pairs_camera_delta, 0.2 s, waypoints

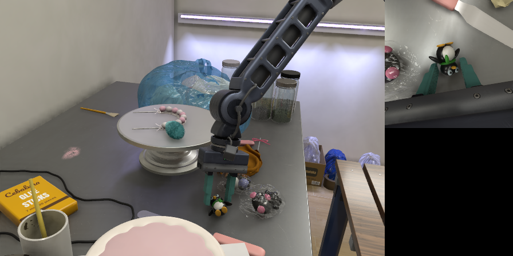R 60 172 799, -12 99 12, -96 -9 -27, 42. Camera 510, 3 -91 -42

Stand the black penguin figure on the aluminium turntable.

position x=+1 y=+1 z=+1 rotation rx=+0.0 ry=+0.0 rz=-0.1 grip=-16
